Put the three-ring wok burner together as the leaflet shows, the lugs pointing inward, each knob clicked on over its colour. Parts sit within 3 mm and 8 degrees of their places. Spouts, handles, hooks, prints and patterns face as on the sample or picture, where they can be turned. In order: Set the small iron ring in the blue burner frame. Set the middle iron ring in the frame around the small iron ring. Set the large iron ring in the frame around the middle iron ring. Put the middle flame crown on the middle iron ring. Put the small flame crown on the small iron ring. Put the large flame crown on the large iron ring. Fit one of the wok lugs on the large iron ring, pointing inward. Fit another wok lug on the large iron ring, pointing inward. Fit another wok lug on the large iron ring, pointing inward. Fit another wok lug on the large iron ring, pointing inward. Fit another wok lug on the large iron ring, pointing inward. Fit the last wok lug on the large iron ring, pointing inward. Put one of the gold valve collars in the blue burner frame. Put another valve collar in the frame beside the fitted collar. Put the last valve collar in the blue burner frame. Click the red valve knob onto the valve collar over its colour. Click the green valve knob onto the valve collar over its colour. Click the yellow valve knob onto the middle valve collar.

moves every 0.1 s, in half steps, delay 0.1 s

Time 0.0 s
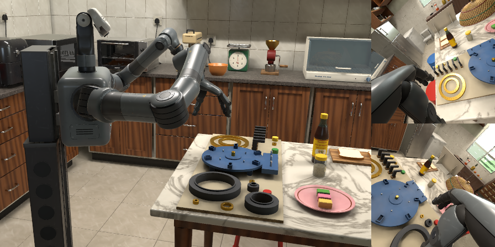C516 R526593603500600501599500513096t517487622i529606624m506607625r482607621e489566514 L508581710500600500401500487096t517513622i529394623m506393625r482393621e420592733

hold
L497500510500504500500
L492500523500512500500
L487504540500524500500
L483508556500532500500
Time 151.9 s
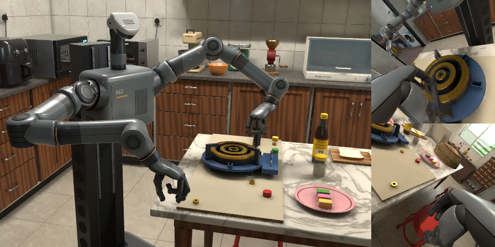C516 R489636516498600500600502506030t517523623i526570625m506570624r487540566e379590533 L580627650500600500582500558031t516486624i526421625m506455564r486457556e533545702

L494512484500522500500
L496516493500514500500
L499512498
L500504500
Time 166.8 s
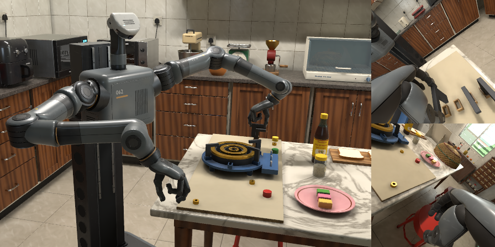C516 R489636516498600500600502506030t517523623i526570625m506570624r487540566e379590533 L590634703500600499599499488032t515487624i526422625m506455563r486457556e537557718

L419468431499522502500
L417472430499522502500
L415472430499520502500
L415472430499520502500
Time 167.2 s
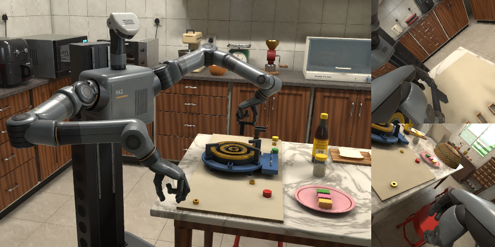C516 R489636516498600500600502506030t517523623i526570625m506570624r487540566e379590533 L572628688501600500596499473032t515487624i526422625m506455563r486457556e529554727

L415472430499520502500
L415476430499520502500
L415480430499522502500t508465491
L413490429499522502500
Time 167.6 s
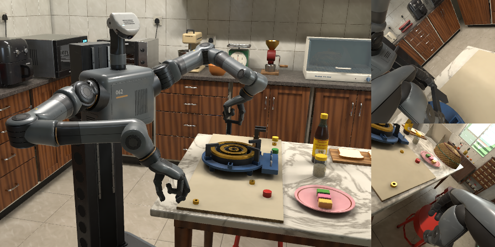C516 R489636516498600500600502506030t517523623i526570625m506570624r487540566e379590533 L554622674501600500591499458032t515487624i526422625m506455563r486457556e527554730

L417502430499520504500e519478468
L430522442499516504500e523480461
L449538458499512502500
L471542476499506502500t506463490i497536488
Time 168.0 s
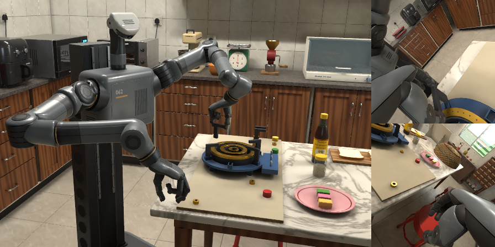C516 R489636516498600500600502506030t517523623i526570625m506570624r487540566e379590533 L538624660500600500584500446032t517487624i526422625m506455563r486457556e531550723

L490534491
L498520499
hold
hold
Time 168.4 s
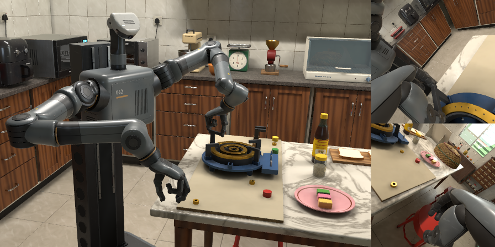C516 R489636516498600500600502506030t517523623i526570625m506570624r487540566e379590533 L536630658500600500583500444032t517487624i526422625m506455563r486457556e534550719

Lt505464491
L500500500
L500506500
L501512498
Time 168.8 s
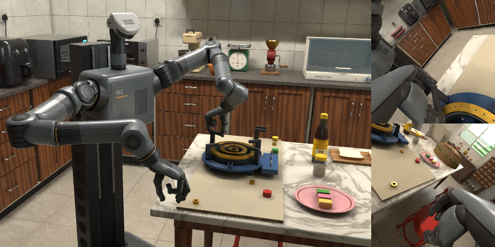C516 R489636516498600500600502506030t517523623i526570625m506570624r487540566e379590533 L536631658500600500583500445032t516487624i526422625m506455563r486457556e534550719

L501514498498500499500t506465492i497535489
L500512500
hold
hold
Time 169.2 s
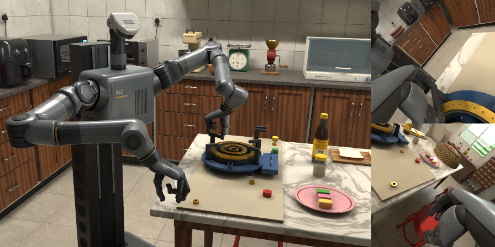C516 R489636516498600500600502506030t517523623i526570625m506570624r487540566e379590533 L536633658500600499583500445032t516487624i526422625m506455563r486457556e534551719

hold
L500506500
L500512500
L500512500
L500510500
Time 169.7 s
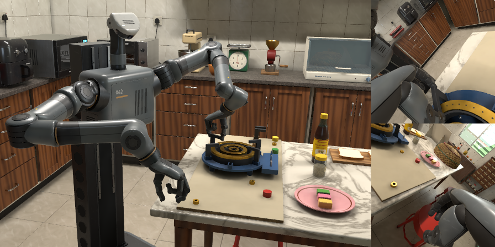C516 R489636516498600500600502506030t517523623i526570625m506570624r487540566e379590533 L536635658500600499583500445032t516487624i526422625m506455563r486457556e535551718

hold
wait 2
Lt505473495i497527493
L500498500t502491499i499509499
Lt500501500i500499500
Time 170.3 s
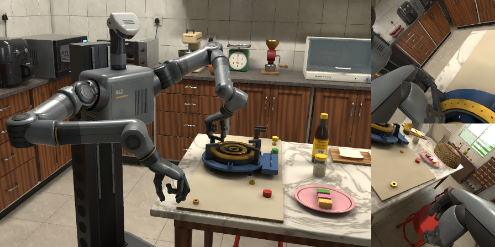C516 R489636516498600500600502506030t517523623i526570625m506570624r487540566e379590533 L536636658500600499583500445032t516487624i526422625m506455563r486457556e535551718

Lt500501500i500499500
Lt500502500i500499500
Lt500502500i500498500
Lt500506500i500495500m500500502r500501502
L500498500t501504500i501494500m500501505r500501505
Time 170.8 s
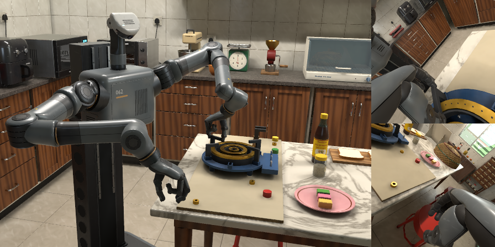C516 R489636516498600500600502506030t517523623i526570625m506570624r487540566e379590533 L536636658500600499583500445037t516491624i527419625m506455563r486457556e535551718

L500486500t501507500i501490500m500500506r500502507
L500472500t500510500i501487500m500500506r500502506
L507466506t500508500i501491500m500500506r500501505
L516468517500496500500i500496500
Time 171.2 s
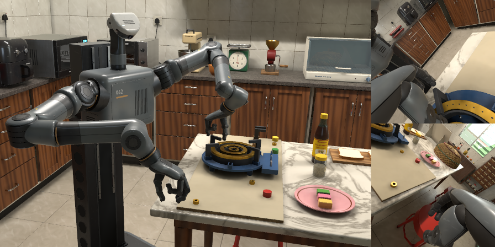C516 R489636516498600500600502506030t517523623i526570625m506570624r487540566e379590533 L536633658500600499583499444050t517498624i528408625m506455570r487460563e534551719

L534480534502492501500m500501503r500500502
L551492551502488501500
L564502562500484500500m500500501r500500501
L571508568500482500500
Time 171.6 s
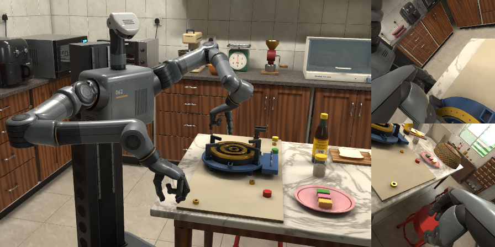C516 R489636516498600500600502506030t517523623i526570625m506570624r487540566e379590533 L543628665500600499586500449056t516503624i528404625m506456574r487460566e531552725

L574510571502482499500
L575510569502484499500
L573510569500484500500
L573510569500482500500
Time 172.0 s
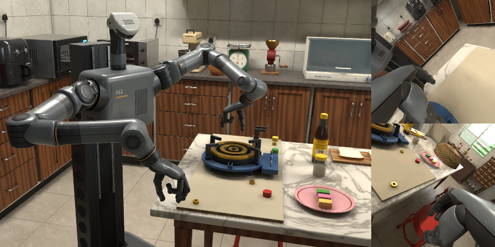C516 R489636516498600500600502506030t517523623i526570625m506570624r487540566e379590533 L559630680500600499592500461056t517503624i528404625m506456575r487460566e527555730

L575510569502482499500
L575510569502484499500
L573510569501484498500e518498478
L573510569501482498500
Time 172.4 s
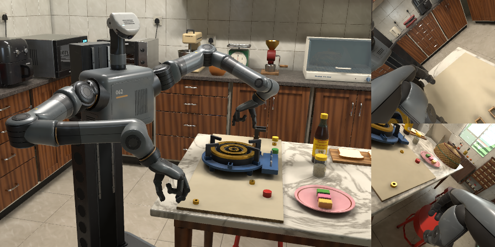C516 R489636516498600500600502506030t517523623i526570625m506570624r487540566e379590533 L575632695499600499596500473056t517503624i528404625m506456575r487460566e529556729

L575508567501482498500
L573512569502484499500
L565516559501486498500
L554520547501488498500
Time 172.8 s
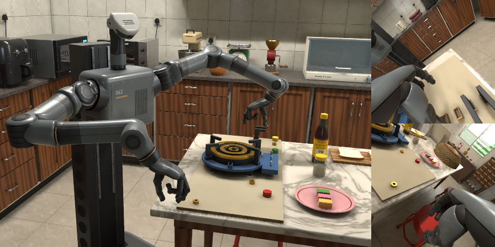C516 R489636516498600500600502506030t517523623i526570625m506570624r487540566e379590533 L591635710500600499599500486056t517503624i528404625m506456575r487460566e535557721

L535522530
L519522515502496499500
L507514506
L502504501500500500500
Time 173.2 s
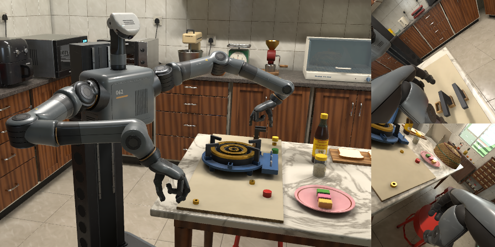C516 R489636516498600500600502506030t517523623i526570625m506570624r487540566e379590533 L599639718500600500600500493056t517503624i528404625m506456575r487460566e541563713

hold
L498500499
hold
L499500502
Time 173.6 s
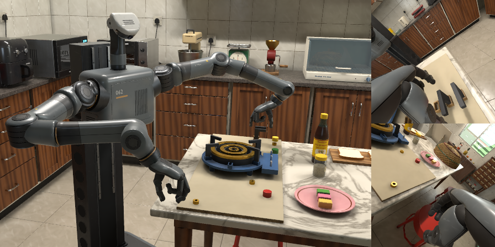C516 R489636516498600500600502506030t517523623i526570625m506570624r487540566e379590533 L599640718500600499600500493056t517503624i528404625m506456575r487460566e542563712

L499502502t500498500i500502500
L501512498t500493500i499507500
L501524498t500489500i499511500
L500528500t500490500i499510500
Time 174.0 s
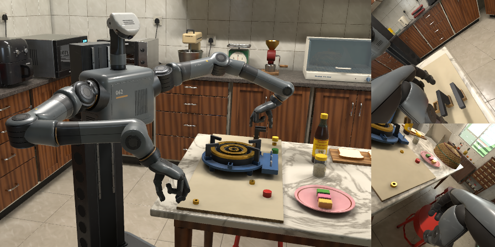C516 R489636516498600500600502506030t517523623i526570625m506570624r487540566e379590533 L599641718500600499600500493053t517501624i528407625m506456575r487460566e542564712

L500526500t500490500i499510500
L498516499t500490500i499511500
Lt500491500i499511500
Lt501497500i500505499
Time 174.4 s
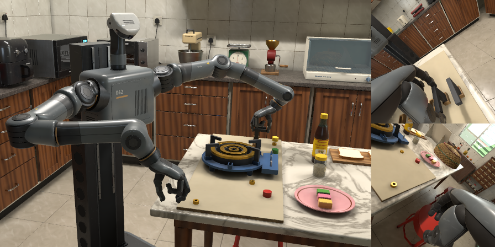C516 R489636516498600500600502506030t517523623i526570625m506570624r487540566e379590533 L599646718500600500600500493034t517489624i527419625m506456575r487460566e543566711

Lt502482498i499518496m500500498r500500498
Lt503468493i497531491m500500497r500500497
Lt503463491i497534489
Lt505461489i497537487m500500497r500500497
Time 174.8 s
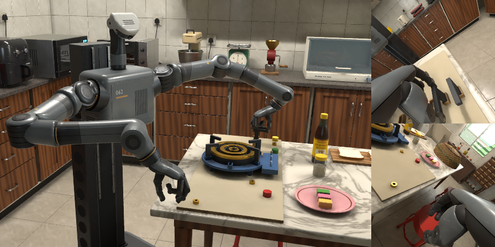C516 R489636516498600500600502506030t517523623i526570625m506570624r487540566e379590533 L599646718500600500600500493032t515488624i526422625m506456573r487460565e543566711

Li497538487m500500497r500500497
Lm500500497
Lt509462490m500500497r500500497
hold
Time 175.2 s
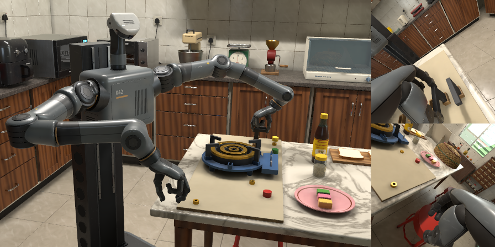C516 R489636516498600500600502506030t517523623i526570625m506570624r487540566e379590533 L599646718500600500600500493031t513486623i526422625m506456569r487460561e543566711

Lt509463490i497537487m500500497r500499497
Lt508465491i497535489m500500497
Lt508466491i497534489m500500497r500499498
L500496500t507467492i497534490r500499499
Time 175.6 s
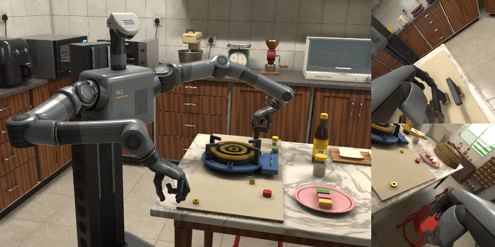C516 R489636516498600500600502506030t517523623i526570625m506570624r487540566e379590533 L599646718500600500600500493031t514487624i526422625m506456565r487459558e543566711

L500482500t507467492i497533490m500499498r500499499
L500466500500498500500r500499499
L494448492500496500500
L487434478500490500500
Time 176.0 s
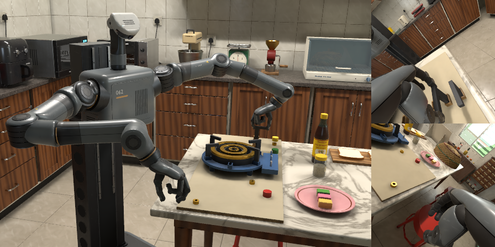C516 R489636516498600500600502506030t517523623i526570625m506570624r487540566e379590533 L599641718500600500600500494032t515487624i526422625m506455563r487458557e542564712

L475436452500478500500
L466446427500468500500e471464532
L458458410500462500500e471470532
L453466405499458502500t507466491i497534489e473480532
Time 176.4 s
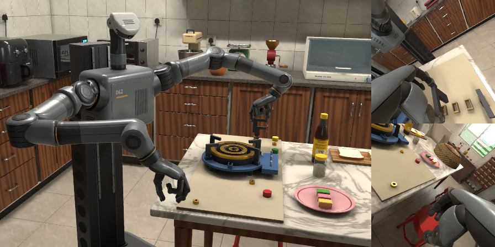C516 R489636516498600500600502506030t517523623i526570625m506570624r487540566e379590533 L593629706501600500599499512032t515487624i526422625m506455563r486458556e537557719

L451474402499454502500e473488532
L451478402498454501500
L451478402498454501500t506464491i497535489
L451478402498454501500
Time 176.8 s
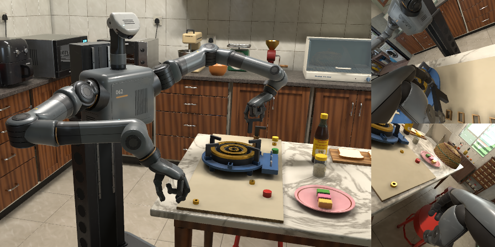C516 R489636516498600500600502506030t517523623i526570625m506570624r487540566e379590533 L583623685500600500590500543032t516487623i526422625m506455563r486458556e531554726

L452478400498456499500
L450478400498456499500
L450478400498454501500
L452480398498454501500
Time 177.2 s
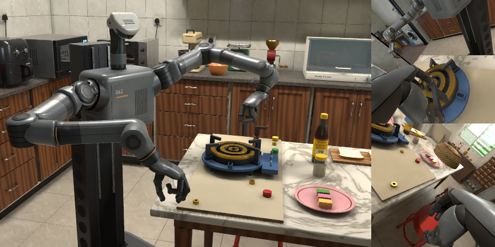C516 R489636516498600500600502506030t517523623i526570625m506570624r487540566e379590533 L572618664500600500571500570032t516487623i526422625m506455563r486458556e526554731

L452482398498456501500
L452488400498456499500
L450494398498454499500
L450502398498454499500
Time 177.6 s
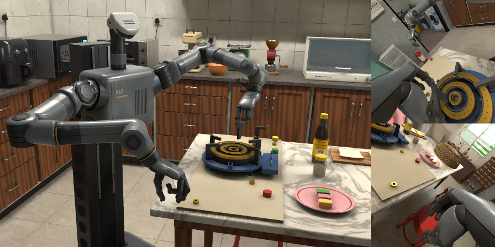C516 R489636516498600500600502506030t517523623i526570625m506570624r487540566e379590533 L562615643499600500544500590032t515487623i526422625m506455563r486458556e525554732

L453516403498456499500
L458532408498458499500
L465550429498468501500e526492465
L475562452498478501500t508465491e523494469
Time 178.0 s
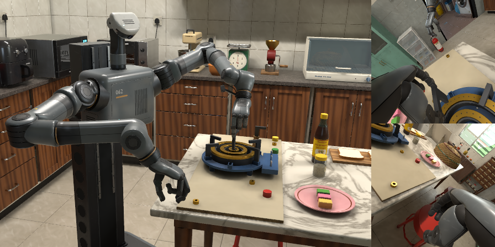C516 R489636516498600500600502506030t517523623i526570625m506570624r487540566e379590533 L553620623499600501514500599032t515487623i526422625m506455563r486458556e528553728

L488554476e516500477
L496542493498496499500e511506489
L500522500e505504495
hold
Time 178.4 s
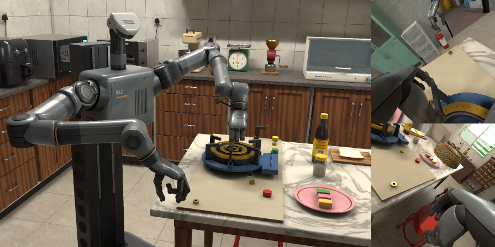C516 R489636516498600500600502506030t517523623i526570625m506570624r487540566e379590533 L550630618498600500507500600032t518487624i526422625m506455563r486458556e532552723

Lt505463490i497536488
hold
L500500500
L500506500500502500500
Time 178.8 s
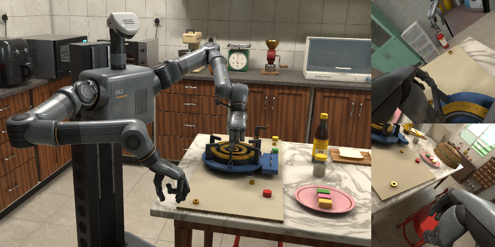C516 R489636516498600500600502506030t517523623i526570625m506570624r487540566e379590533 L550630618499600500507500600032t517487623i526422625m506455563r486458556e532552723

L500512500500504500500
L501514498
L501512498t506464491
hold
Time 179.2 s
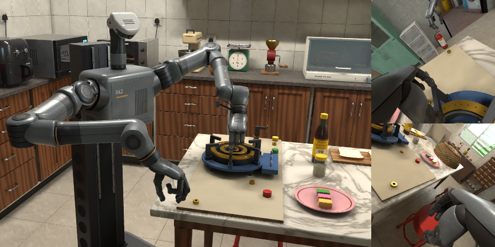C516 R489636516498600500600502506030t517523623i526570625m506570624r487540566e379590533 L550633618499600500509500600032t516487623i526422625m506455563r486458556e533553722

hold
hold
L500504500
L500512500
L500514500
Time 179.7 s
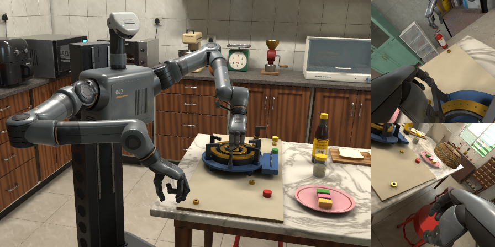C516 R489636516498600500600502506030t517523623i526570625m506570624r487540566e379590533 L551634618499600500509500600032t516487623i526422625m506455563r486458556e533553722

L500510500
hold
hold
Lt505473495i498527493
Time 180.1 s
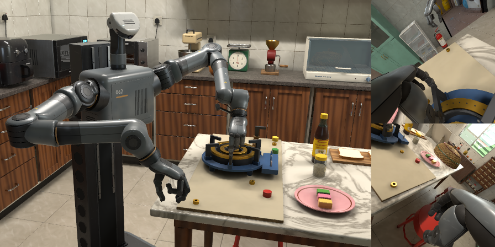C516 R489636516498600500600502506030t517523623i526570625m506570624r487540566e379590533 L551636618499600500509500600032t516487623i526422625m506455563r486458556e534553721

Lt502491499i499510499
Lt500501500i500499500
Lt500501500i500499500
Lt500501500i500498500
Lt500501500i500498500
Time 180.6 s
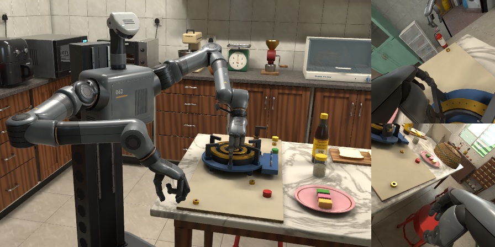C516 R489636516498600500600502506030t517523623i526570625m506570624r487540566e379590533 L550636618499600500509500600036t516490623i527420625m506455563r486458556e534553721

Lt500506500i500495500m500501502r500501502
Lt501505500i501494500m500501505r500501505
L500494500m500500506r500501505
L500482500t501506500i501492500m500500506r500501506
L501468504500498500500t500509500i501489500m500500506r500501505
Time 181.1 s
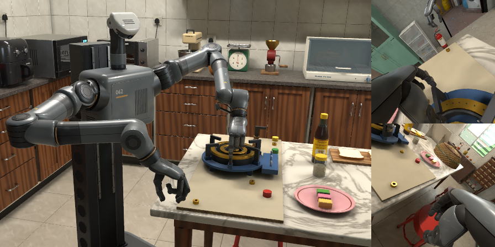C516 R489636516498600500600502506030t517523623i526570625m506570624r487540566e379590533 L551636618499600500509500600043t517494623i527414625m506456567r487459561e534553721

L505454514501494498500i501492500m500501505r500501504
L511452528500490500500i500497500r500500503
L523462554500480500500t500501500m500500502
L533476577500470500500
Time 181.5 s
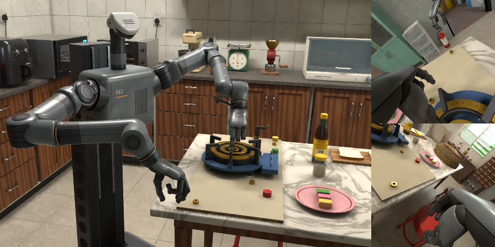C516 R489636516498600500600502506030t517523623i526570625m506570624r487540566e379590533 L552627621499600500504500600056t517503623i528404625m506456574r487460566e530553726

L540492591500464500500
L543504594500462500500e431530565
L543510594500462500500
L542510592500462500500
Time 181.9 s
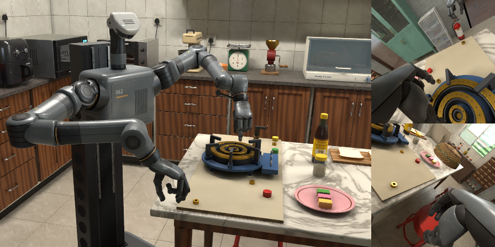C516 R489636517498600500600502506030t517523623i526570625m506570624r487540566e379590533 L560625639499600499479501598056t517503624i528404625m506456575r487460567e516558741

L543512594502462501500
L543512594502462501500
L543512594502462501500e448516524
L543510594500462500500
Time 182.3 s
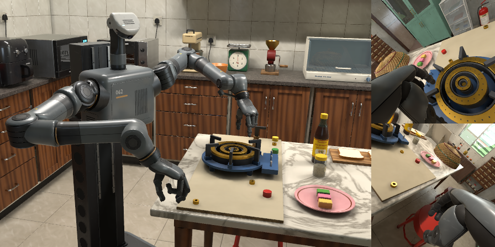C516 R489636516498600500600502506030t517523623i526570625m506570624r487540566e379590533 L569627660499600498452501588056t517503624i528404625m506456575r487460567e503562749

L543510594501462498500
L543512596502462499500
L543512594502462501500
L543510594500462500500
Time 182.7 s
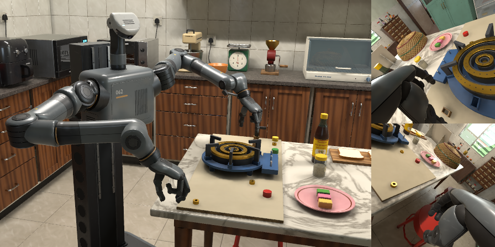C516 R489636516498600500600502506030t517523623i526570625m506570624r487540566e379590533 L579630680499600498429501571056t517503624i528404625m506456575r487460567e493563752

L543512594500462500500e488482499
L543512596500462500500e495470495
L543512594502462499500
L543510594502462499500
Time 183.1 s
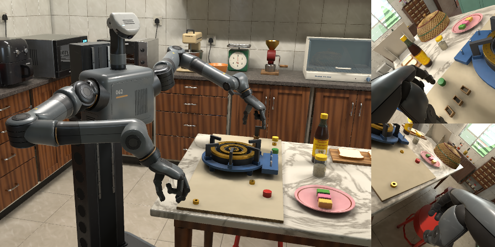C516 R489636516498600500600502506030t517523623i526570625m506570624r487540566e379590533 L588632701499600498412500547056t517503624i528404625m506456575r487460567e490559752

L541510594500462500500
L540514591500464500500
L537518580501468498500e515504498
L530520566502472499500
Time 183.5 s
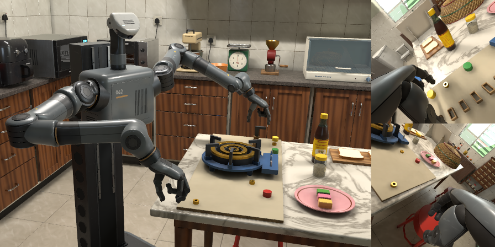C516 R489636516498600500600502506030t517523623i526570625m506570624r487540566e379590533 L597635721500600498402500521056t517503624i528404625m506456575r487460567e492557751

L518522540502482499500
L509520519500492500500
L502510507
hold
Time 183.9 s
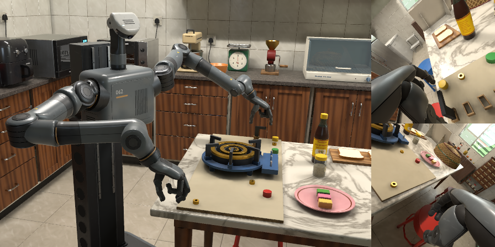C516 R489636516498600500600502506030t517523623i526570625m506570624r487540566e379590533 L602639731500600498400500507056t517503624i528404625m506456575r487460567e496558750

hold
L500500500
L500504500t500496500i500503500
L501516498t500490500i499509500
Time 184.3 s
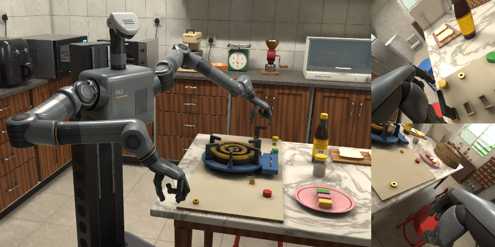C516 R489636516498600500600502506030t517523623i526570625m506570624r487540566e379590533 L602640732500600498400500507056t517503624i528404625m506456575r487460567e496558750

L502526499502500501500t500488500i499511500
L502530501t500488500i499511500e519494492
L500524500t500489500i499511500e517490492
L498512499t500489500i499511500
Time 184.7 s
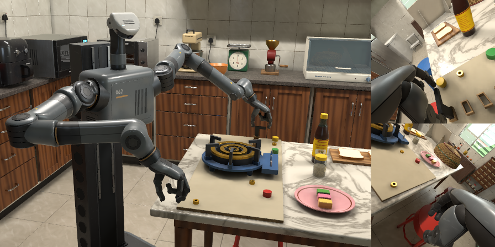C516 R489636516498600500600502506030t517523623i526570625m506570624r487540566e379590533 L602645731500600499400500507039t517491624i527416625m506456575r487460567e498557749

Lt500497500i500504500
Lt502483498i499517497m500500498r500500498
Lt503469494i497530492m500500497r500500497
Lt504464491i497535489
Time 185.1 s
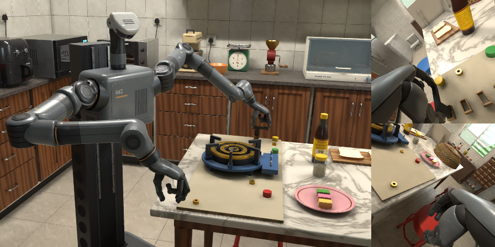C516 R489636516498600500600502506030t517523623i526570625m506570624r487540566e379590533 L602646731500600499400500507033t516487624i527420625m506456574r487460566e499557749

Lt505461489i497537488m500500497r500500497
Li497537488m500500497r500500497
Li497538487m500500497
Lt508462489m500500497r500500497
